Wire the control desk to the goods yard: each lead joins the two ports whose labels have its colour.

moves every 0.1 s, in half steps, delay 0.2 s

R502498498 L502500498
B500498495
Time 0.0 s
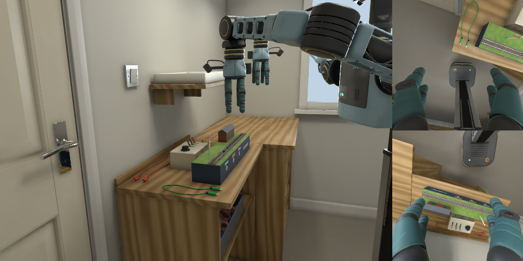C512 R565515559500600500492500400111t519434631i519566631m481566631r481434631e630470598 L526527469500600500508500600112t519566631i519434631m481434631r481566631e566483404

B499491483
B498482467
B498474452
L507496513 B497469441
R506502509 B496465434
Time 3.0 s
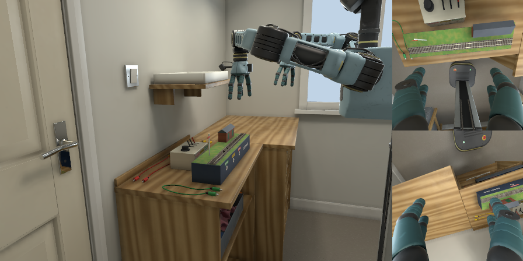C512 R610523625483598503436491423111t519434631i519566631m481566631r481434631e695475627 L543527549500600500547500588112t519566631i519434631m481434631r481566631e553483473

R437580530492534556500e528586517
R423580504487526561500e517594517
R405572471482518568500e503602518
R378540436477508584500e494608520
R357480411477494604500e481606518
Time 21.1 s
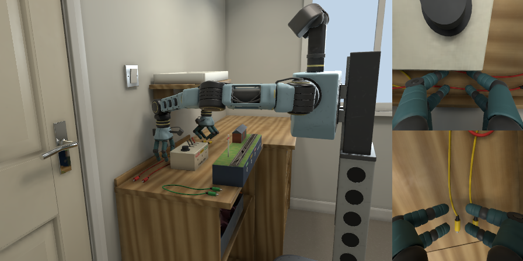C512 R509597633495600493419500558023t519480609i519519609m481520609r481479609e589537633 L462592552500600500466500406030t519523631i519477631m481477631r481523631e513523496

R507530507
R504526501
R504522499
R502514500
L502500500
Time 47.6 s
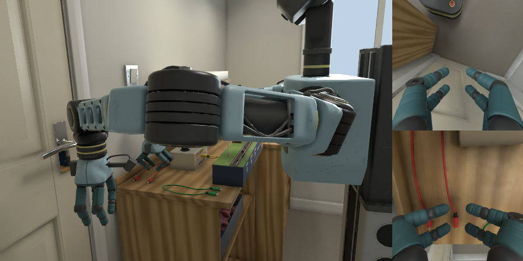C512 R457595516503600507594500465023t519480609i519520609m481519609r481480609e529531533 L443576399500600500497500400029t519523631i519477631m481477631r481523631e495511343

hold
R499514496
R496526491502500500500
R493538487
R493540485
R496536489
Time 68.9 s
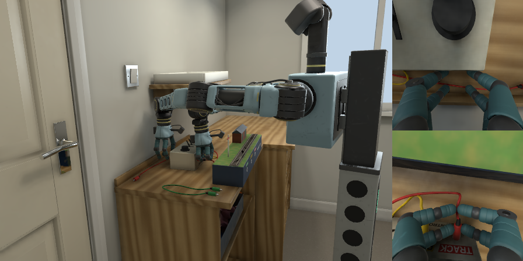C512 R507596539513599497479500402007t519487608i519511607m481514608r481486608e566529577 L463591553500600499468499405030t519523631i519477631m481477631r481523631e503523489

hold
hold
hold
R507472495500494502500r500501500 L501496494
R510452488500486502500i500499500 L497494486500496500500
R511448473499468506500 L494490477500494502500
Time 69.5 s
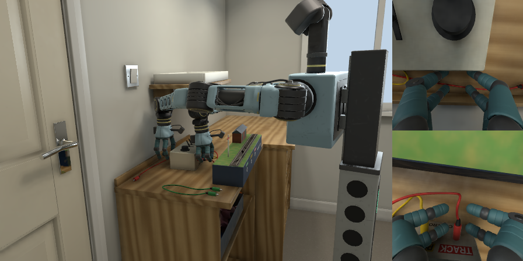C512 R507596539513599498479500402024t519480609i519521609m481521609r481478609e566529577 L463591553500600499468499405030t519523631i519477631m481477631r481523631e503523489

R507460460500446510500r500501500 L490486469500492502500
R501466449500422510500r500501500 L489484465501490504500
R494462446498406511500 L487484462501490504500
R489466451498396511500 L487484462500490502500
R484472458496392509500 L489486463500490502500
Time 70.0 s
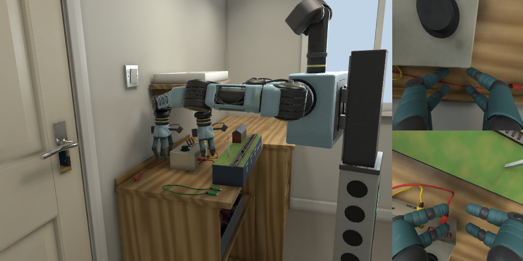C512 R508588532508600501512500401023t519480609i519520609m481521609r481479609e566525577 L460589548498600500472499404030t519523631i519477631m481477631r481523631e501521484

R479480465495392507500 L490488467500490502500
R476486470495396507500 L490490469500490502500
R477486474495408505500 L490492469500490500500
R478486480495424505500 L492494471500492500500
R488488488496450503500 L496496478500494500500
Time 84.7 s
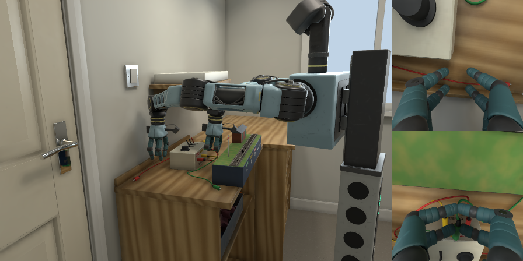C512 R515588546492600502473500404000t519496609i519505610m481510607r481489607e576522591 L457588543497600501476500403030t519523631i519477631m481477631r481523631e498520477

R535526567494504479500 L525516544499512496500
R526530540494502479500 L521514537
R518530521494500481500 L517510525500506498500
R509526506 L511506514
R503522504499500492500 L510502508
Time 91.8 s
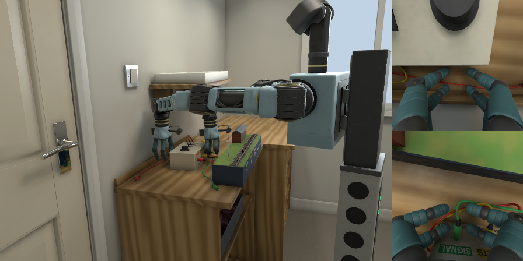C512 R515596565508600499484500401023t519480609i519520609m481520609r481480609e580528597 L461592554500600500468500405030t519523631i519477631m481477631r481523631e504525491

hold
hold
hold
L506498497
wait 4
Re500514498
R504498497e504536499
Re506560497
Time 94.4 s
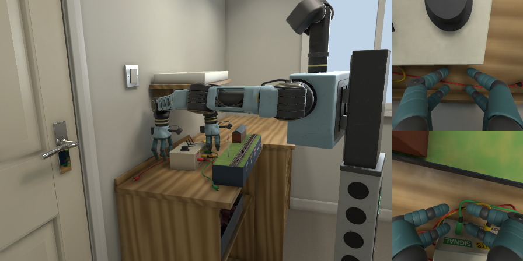C512 R517592567509600499490500401023t519480609i519520609m481520609r481480609e583542597 L460591552499600500468500405030t519523631i519477631m481477631r481523631e503524488

R504504599500398500500 L493462475
R503506591500392502500 L495460474500496502500
R508512586500390502500 L501460473
R513514581500390502500 L505460473
R515516579498390502500 L511462471
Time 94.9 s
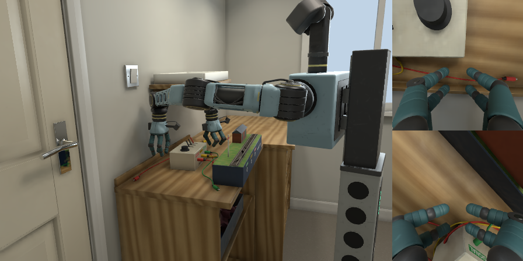C512 R519592585509599504548499412023t519480609i519520609m481520609r481480609e588538603 L458584547497600501470500404030t519523631i519477631m481477631r481523631e500519482

R517514578496390503500 L515464473
R517512578496390503500 L519464472500502498500
R518510574496396503500 L519466472
R517508566498408502500 L518470476
R514506554498424500500 L514476479500502500500
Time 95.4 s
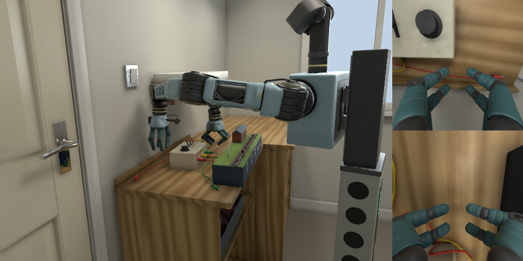C512 R521595602503600507595499470023t519480609i519520609m481520609r481480609e596537609 L459577542496600501471499404030t519523631i519477631m481477631r481523631e498514474

R509504535500450500500 L510484486
R505502517
hold
hold
hold
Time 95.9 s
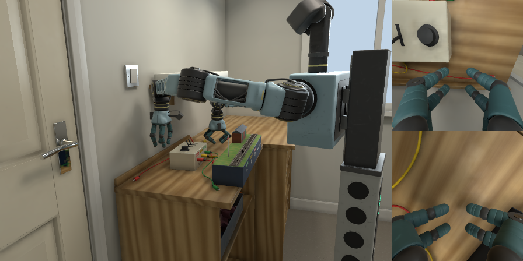C512 R523596612499600507599500517023t519480609i519520609m481520609r481480609e600536611 L461573538496600501470500405030t519523631i519477631m481477631r481523631e497512469

hold
hold
hold
L500498500
hold
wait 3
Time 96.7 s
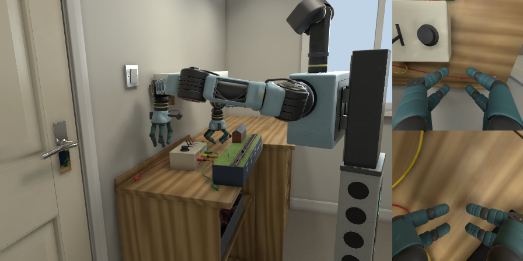C512 R523597612499600507598500518023t519480609i519520609m481520609r481480609e601536612 L461572538496600501470500405030t519523631i519477631m481477631r481523631e497512469

B499494508
B498483522
B497471537
B496461550
B495453560
B494447567
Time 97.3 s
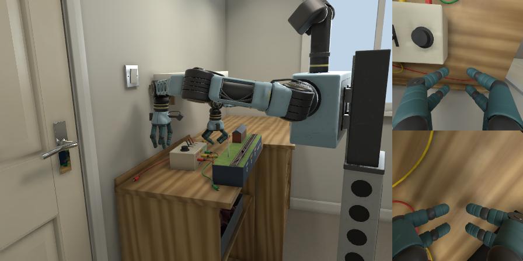C512 R520596611499600507597499524023t519480609i519520609m481520609r481480609e598536616 L463573533497600501476500403030t519523631i519477631m481477631r481523631e503512467

B495444571
L502500500 B495444571
B496448568
B496453561
B496461550
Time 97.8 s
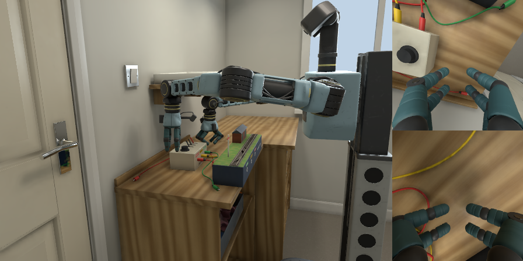C512 R512596607497600506588500548023t519480609i519520609m481520609r481480609e585536631 L475572518496600500500500400030t519523631i519477631m481477631r481523631e531512463

B496471537
B498483522
hold
hold
hold
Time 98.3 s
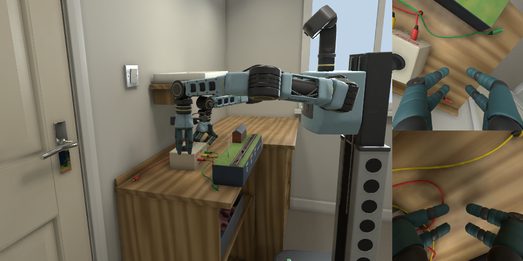C512 R506597604496600505579500562023t519480609i519520609m481520609r481480609e574536639 L485572510496600499517499402030t519523631i519477631m481477631r481523631e549512465

hold
hold
hold
hold
hold
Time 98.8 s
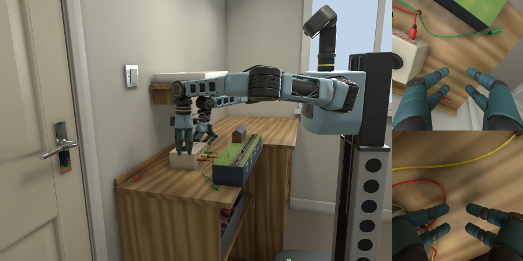C512 R506596603496600506579500562023t519480609i519520609m481520609r481480609e574536639 L485573509496600499517500402030t519523631i519477631m481477631r481523631e549512465

R500498508500482500500
R497498519500464500500
R494498532500442500500
R491498538500424500500
R488498545500412500500
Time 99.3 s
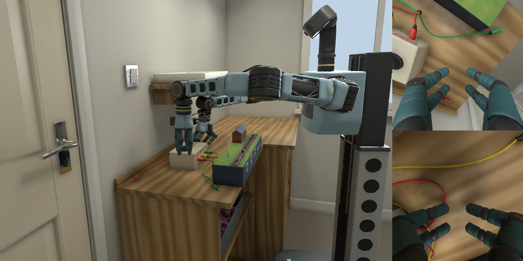C512 R505596605496600505574500568023t519480609i519520609m481520609r481480609e575536640 L485572510496600499517500402030t519523631i519477631m481477631r481523631e549512465

R487498549500404500500
R485498550500400502500
R485498552500398502500
R485496552498398502500
R487496551498396502500
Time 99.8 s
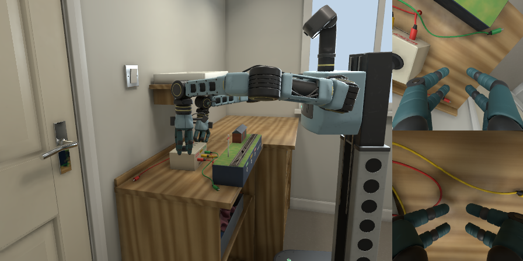C512 R503596613494600502524500597023t519480609i519520609m481520609r481480609e577535642 L485572510496600499517500402030t519523631i519477631m481477631r481523631e549512465

R487498551499396504500
R487498551499398504500
R485494550499404504500
R486488545500414502500
R489486539500432502500
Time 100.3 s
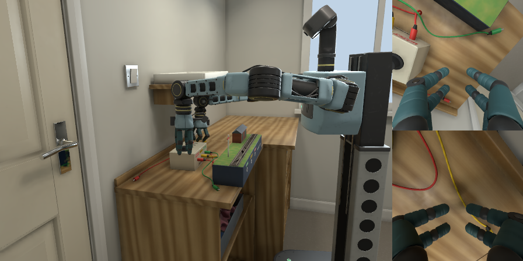C512 R499596624493600496454500589023t519480609i519520609m481520609r481480609e578535644 L485572510496600499517500402030t519523631i519477631m481477631r481523631e549512465

R496490533502450500500
R502498524502470500500
R505506517
hold
R505504505
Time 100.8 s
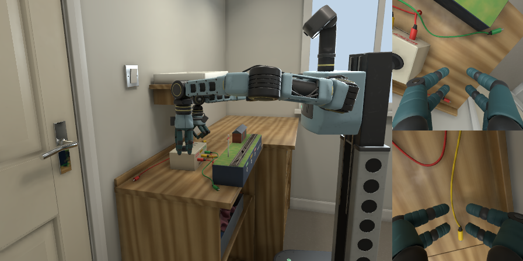C512 R497595631495600493420500560023t519480609i519520609m481520609r481480609e577534643 L485572510496600499517500402030t519523631i519477631m481477631r481523631e549512465

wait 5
R504498497
hold
hold
hold
R507514505500498500500
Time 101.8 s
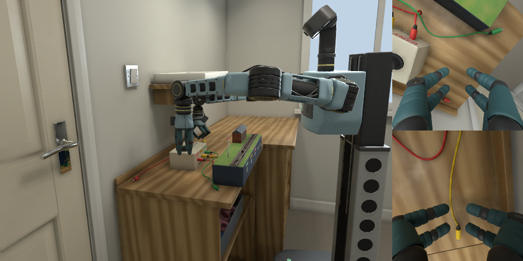C512 R498596633495600493418500558023t519480609i519520609m481520609r481480609e577534643 L485572510496600499517500402030t519523631i519477631m481477631r481523631e549512465

R512530512
R515538517498498500500
R516532519498498500500
R516524521
R518518519
R515514517
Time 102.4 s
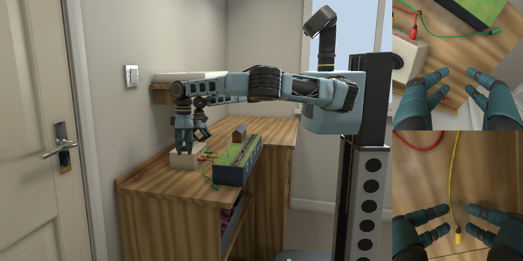C512 R499601635495600492418500557023t519480609i519520609m481520609r481480609e578536644 L485572510496600499517500402030t519523631i519477631m481477631r481523631e549512465

R515512517
R516510519
R515510517
R512506512
hold
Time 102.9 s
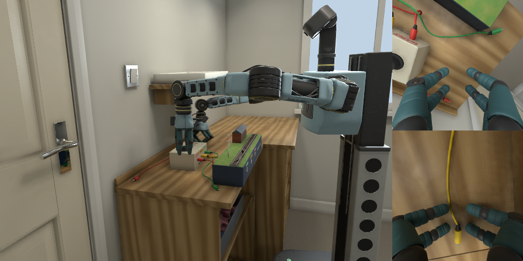C512 R502604639495600492418500557023t519480609i519520609m481520609r481480609e581537647 L485572510496600499517500402030t519523631i519477631m481477631r481523631e549512465

hold
hold
Rt500505500i500495500m500496500r500504500
hold
Rt500505500i500495500m500496500r500505500
R502500500t500505500i500495500m500496501r500504501
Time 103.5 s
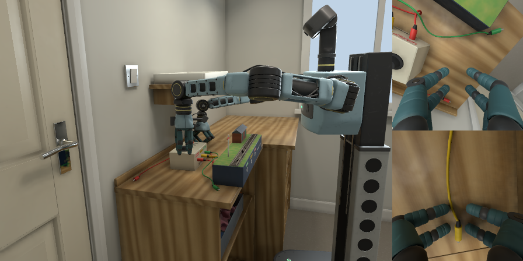C512 R503605641495600492418500557021t519482609i519519609m481519608r481481609e582538648 L485572510496600499517500402030t519523631i519477631m481477631r481523631e549512465

Rt500505500i500495500m500496501r500504501
Rt500505500i500495500m500496501r500504501
Rt500505500i500495500m500500501r500502500
Rt500505500i500495500m500501500r500499500
Rt500505500i500495500m500501500
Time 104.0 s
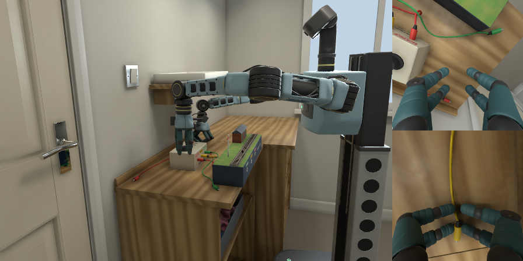C512 R503605641495600492418500557005t519490609i519511609m481513609r481487609e582538648 L485572510496600499517500402030t519523631i519477631m481477631r481523631e549512465

Rt500505500i500495500
Rt500505500i500495500
Rt500505499i500494499
hold
Rt500504496i500494495m500497498r500503498
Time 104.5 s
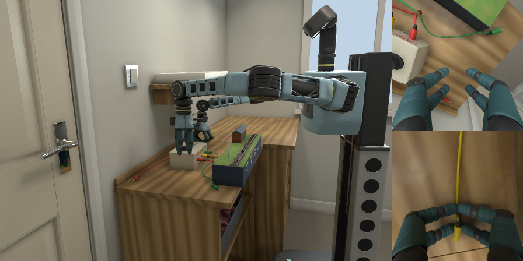C512 R503605641495600492418500557000t519495611i519507611m481514608r481487608e582538648 L485572510496600499517500402030t519523631i519477631m481477631r481523631e549512465

Rt500510491i500486487m500488492r500512492
Rt500515484i500478476m500480482r500520482
Rt500518480i500475468m500477476r500523476
Rm500478477
hold
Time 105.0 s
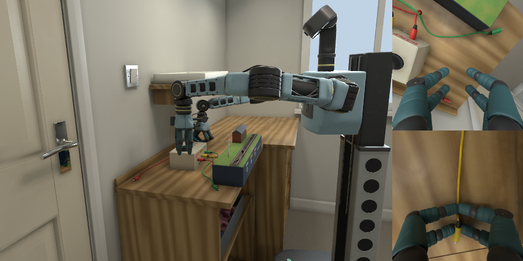C512 R503605641495600492418501557000t519496610i519506611m481511607r481489607e582538648 L485572510496600499517500402030t519523631i519477631m481477631r481523631e549512465

hold
Rr500521478
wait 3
R496494491 Lt500512500i500488499m500488500r500512500
R490488479 Lt500524500i500476499m500476500r500524500
R482482467 L504498499500504500500t500522500i500477500m500477500r500523500
R478478459502498500500 L504498501500512500500
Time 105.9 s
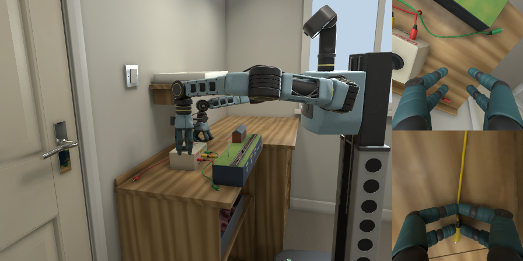C512 R503605640495600492418501557000t519496610i519506611m481511607r481490607e582538648 L485572510496600499517500402042t519530631i519472631m481471631r481529631e549512465

R482478457504494499500 L509500502502528498500
R491478455506488499500 L511500506502548498500
R504478444511474496500 L516500509501568496500
R518478434517462491500 L521500514499586496500
R531476419522450490500 L523500516499596496500
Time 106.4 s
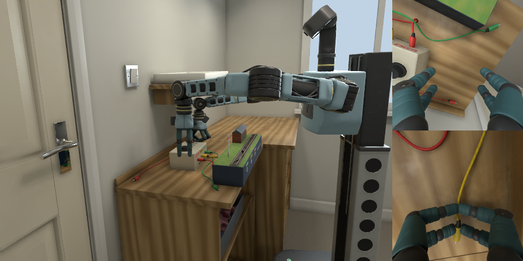C512 R499601632496600494415500553000t519496610i519506611m481511607r481490607e578536643 L486572510497600500500500400079t519548631i519453631m481452631r481548631e549512464

R538476411528442489500 L523500516497600496500
R546476408531436490500 L523500516497602494500
R547474406533432494500 L524500518497604494500
R547468404536430497500 L524500518497604496500
R545464402536428499500 L526500518495604497500
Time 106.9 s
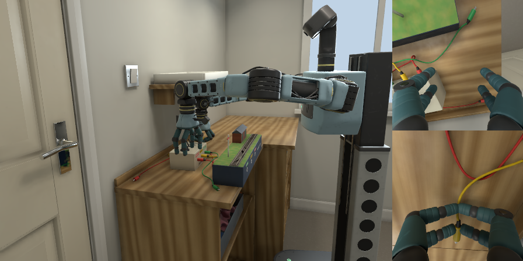C512 R505596616501599512402499519000t519496610i519506611m481511607r481490607e575534641 L490573514500600499438500421079t519548631i519452631m481452631r481548631e549513464

R542454400537426503500 L525500516496604499500
R540446401534424506500 L525500516496604499500
R538434399526424507500 L525500516496604499500
R536426400517426505500 L526500518494604499500e501494504
R536416402504432501500 L526500520494604501500
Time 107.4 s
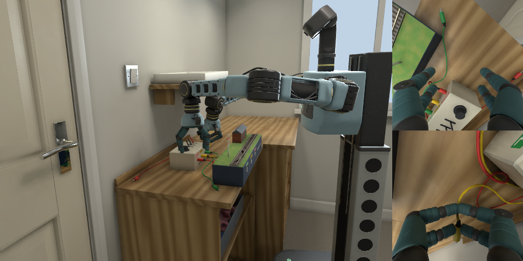C512 R513588597488593534405499468000t519496610i519506611m481511607r481490607e571528636 L494573517500600496402500482079t519548631i519452631m481452631r481548631e548514465

R539414403495440495500 L526500520494604501500
R545418402486448488500 L526500520494602501500
R552430401482454481500 L526500520494602503500
R568450396479460477500 L528500521495604505500
R584474395479468477500 L531500523495604507500
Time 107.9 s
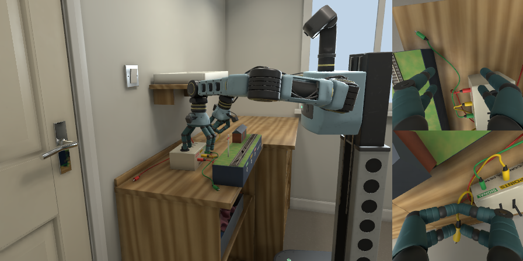C512 R521572577475593526428500430000t519496610i519506611m481511607r481490607e569521632 L499573521496600493415500552079t519548631i519452631m481452631r481548631e549513465

R600500394481474477500 L536502528494600509500
R612520393484478479500 L537504534496596511500
R618534394486480480500 L536510540496590511500
R623542395488482480500 L533516547498584509500
R623548397488482480500 L532524553499578506500e494506513
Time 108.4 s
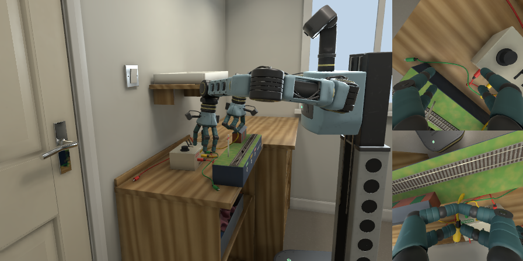C512 R539570555485598510445500417000t519496610i519506611m481511607r481490607e566520625 L505574526485599495468500595079t519548631i519452631m481452631r481548631e549513462

R621554398488482480500 L533530559500572502500
R608564402488482480500 L534540561499562496500
R590574408488482478500 L536548560498554490500
R563576423490484479500 L532550551497540484500
R538574442490486481500 L525548538496528480500
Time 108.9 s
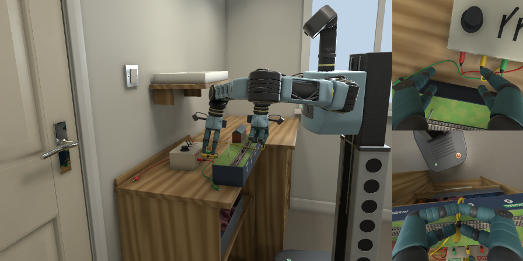C512 R562580535496600502457500410000t519496610i519506611m481511607r481490607e562527611 L511580537483598503519501598079t519548631i519452631m481452631r481548631e548514465

R515562463491490485500 L519542523494516479500
R502550477494494489500 L513536514494508481500
R494534489 L507526507495504485500
R489522498497498496500 L505518503
R490514502 L502508502499500494500
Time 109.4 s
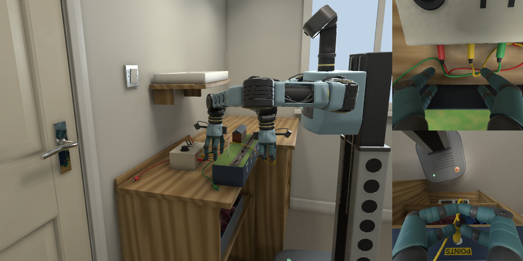C512 R568593525507600498464500407000t519496610i519506611m481511607r481490607e562536603 L515589544497600501535500594079t519548631i519452631m481452631r481548631e546520473

R493508503
R496506503
R498502502
hold
hold
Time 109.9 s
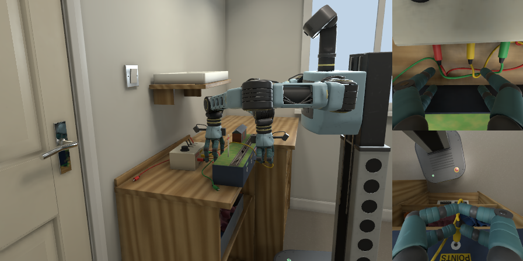C512 R566596525509600497465500406000t519496610i519506611m481511607r481490607e563537603 L515591544500600500535500594079t519548631i519452631m481452631r481548631e546521475

hold
hold
hold
R500500502
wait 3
R503500504500494498500 L514500497
R503500507497486496500 L524500496498498500500
R504500509497480494500 L524500496
R502500512497480494500
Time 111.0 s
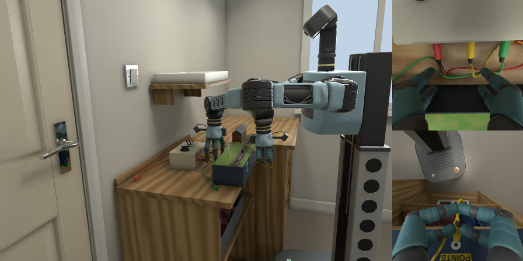C512 R565596525509600497466500406000t519496610i519506611m481511607r481490607e563538603 L516591544500600500535500594079t519548631i519452631m481452631r481548631e546521474

R498500511499486494500 L510498498
R492500510 L510498498
R487498507 L510498498
R483498507500498500500 L510498498
R485496507 L510498498
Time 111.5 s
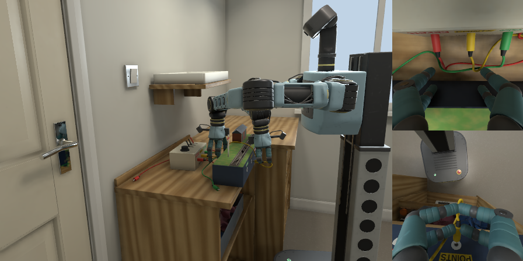C512 R565596527513599497476500403000t519496610i519506611m481511607r481490607e563538605 L519591543500600499534500594079t519548631i519452631m481452631r481548631e546521473

R485498507 L512498498
R487498507 L512500498
R487498507 L514500497
hold
hold
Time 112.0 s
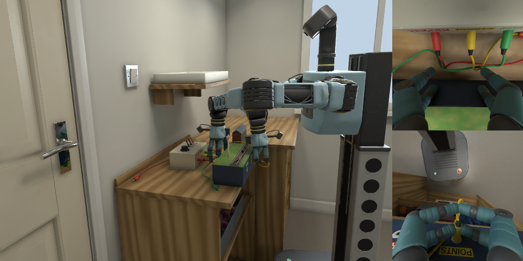C512 R562596528513599497477500403000t519496610i519506611m481511607r481490607e563538606 L519591543500600499534500594079t519548631i519452631m481452631r481548631e546521473

hold
R494498503
hold
R498498502m500479478 L508498500
R502498500r500521477 L504498501500502502500
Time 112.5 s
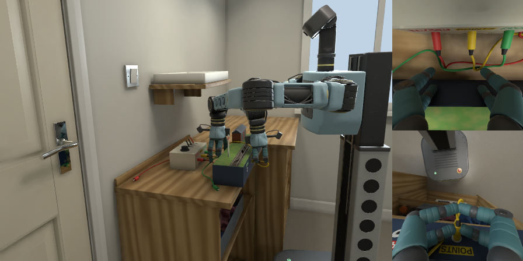C512 R562596528513599497477500403000t519496610i519506611m481510607r481490607e563538606 L519591543500600499534500594079t519548631i519452631m481452631r481548631e546521472

R504498499 L497498505r500501500
L491498506
R504498499
L494500503
L498500502
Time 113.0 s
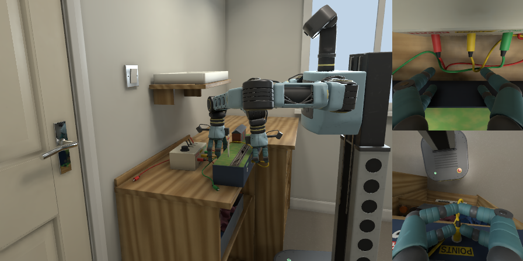C512 R562596528513599497477500403000t519496610i519506611m481510607r481490607e563538606 L518590543500600500534500594079t519548631i519452631m481452631r481548631e546521473

hold
hold
Ri500476469r500521478
Rt500511487i500482479m500484486r500516485
Rt500496495i500498492m500497496r500502496
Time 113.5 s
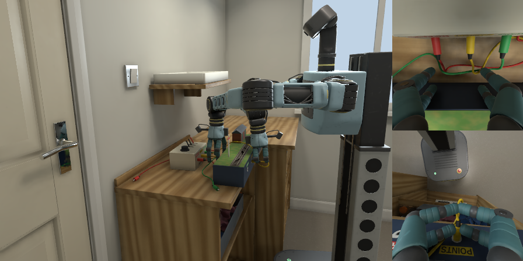C512 R562596528513599497477500403000t519496610i519506611m481510607r481490607e563538606 L518591543500600500534500594079t519548631i519452631m481452631r481548631e546521474

Rt500485499i500512498m500508502r500491501
Rt500484501i500515500m500510502r500490502
Rt500489502m500510502r500490502
Rt500496501m500505502r500495502
Ri500502501m500501501r500499501
hold
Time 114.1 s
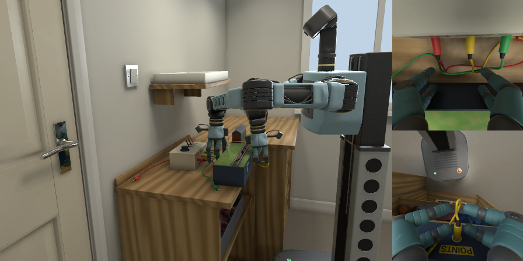C512 R562596528513599497477500403021t519481609i519518608m481519608r481481609e563538606 L518591543500600500534500594079t519548631i519452631m481452631r481548631e546521474

hold
R508472500500504500500t500491504i500509504m500509504r500491504 L502496502500500502500
R516444501500512502500t500480516i500522519m500522519r500478519 L502490502501500504500
R525432503500528502500t500469521i500530521m500530521r500470521 L500484500503500507500
R534438510503546504500t500473515i500528515m500528515r500472515 L497480494504500509500
R542446519503566504500i500521506m500521506r500479506 L493474487505500513500
